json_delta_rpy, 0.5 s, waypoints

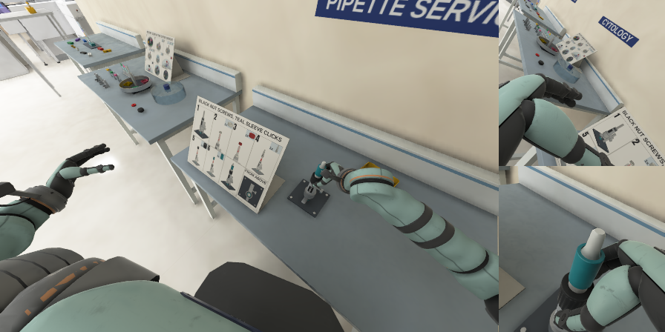R 487 -59 160, 6 48 -87, 99 -15 -1, 45, tips 13 11 104, 18 68 106, 3 68 105. L 248 464 329, 86 -50 -9, -49 -87 8, 81, tips 13 10 103, 18 -89 104, 3 -89 105. Base. Camera 111 28 623, 59 24 -77, 34 -94 -3

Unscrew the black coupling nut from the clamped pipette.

{"right": {"position": {"x": 1.6, "y": 0.4, "z": 1.5}, "rotation": {"roll": -0.4, "pitch": -0.8, "yaw": -38.3}, "grip": 0.41, "thumb": {"thumb_x": 0.0, "thumb_y": 6.0, "thumb_z": 0.0}, "index": {"index_x": -1.0, "index_y": -5.0, "index_z": 0.0}, "middle": {"middle_x": 0.4, "middle_y": -6.2, "middle_z": 0.0}}, "left": {"position": {"x": 0.2, "y": 1.2, "z": -0.4}, "rotation": {"roll": 0.2, "pitch": -0.2, "yaw": 0.0}}}
